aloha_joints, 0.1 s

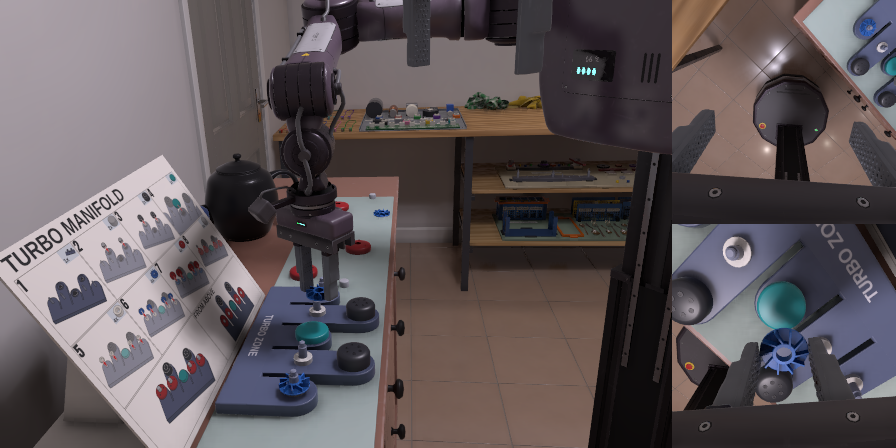R joints 90 45 -105 97 -75 -2 127, 482 -218 95, 0 0 -100, 25 -97 0, 39. L joints 148 9 -131 83 -74 59 151, 505 86 436, 0 0 -100, 0 -100 0, 110. Torso joints 872. Camera 861 425 475, -51 -79 -35, -83 56 -5
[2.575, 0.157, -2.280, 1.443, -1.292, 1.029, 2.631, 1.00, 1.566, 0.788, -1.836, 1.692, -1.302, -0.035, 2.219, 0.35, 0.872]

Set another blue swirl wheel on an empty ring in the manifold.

[2.573, 0.160, -2.277, 1.447, -1.291, 1.025, 2.635, 1.00, 1.581, 0.621, -1.881, 1.518, -1.261, 0.022, 2.219, 0.31, 0.874]
